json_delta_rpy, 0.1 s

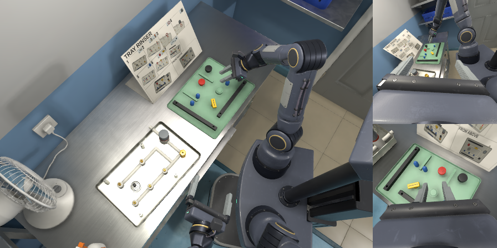R 340 -484 127, 64 14 -75, 22 -98 1, 36. L 321 99 376, -9 -94 -33, -92 21 -34, 110. Camera 390 261 1217, 6 -39 -92, -98 -20 2

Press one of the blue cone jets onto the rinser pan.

{"right": {"position": {"x": -14.9, "y": -11.3, "z": -7.7}, "rotation": {"roll": 0.3, "pitch": -1.7, "yaw": -1.5}}}
